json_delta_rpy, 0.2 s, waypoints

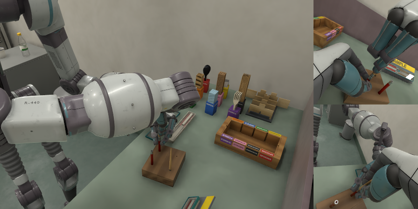R 557 304 150, 1 -2 -100, -87 50 -2, 0, tips 20 46 153, 25 68 155, 8 54 86. L 552 310 85, 43 -75 -50, -86 -50 0, 0, tips 22 -46 153, 25 -70 154, 9 -56 79. Camera 976 -158 706, -56 59 -58, 73 68 0

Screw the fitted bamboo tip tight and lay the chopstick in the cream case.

{"right": {"position": {"x": 0.4, "y": -0.4, "z": 2.0}, "rotation": {"roll": 1.0, "pitch": 0.5, "yaw": -24.5}, "thumb": {"thumb_x": 2.6, "thumb_y": 10.5, "thumb_z": -2.9}, "index": {"index_x": 1.7, "index_y": -10.8, "index_z": -3.7}, "middle": {"middle_x": 1.0, "middle_y": 0.2, "middle_z": -2.9}}, "left": {"position": {"x": -0.2, "y": 0.6, "z": 0.6}, "rotation": {"roll": 0.0, "pitch": -0.1, "yaw": 0.0}, "thumb": {"thumb_x": 2.4, "thumb_y": -11.3, "thumb_z": -3.3}, "index": {"index_x": 1.6, "index_y": 11.1, "index_z": -3.9}, "middle": {"middle_x": 0.0, "middle_y": -0.1, "middle_z": 0.0}}}
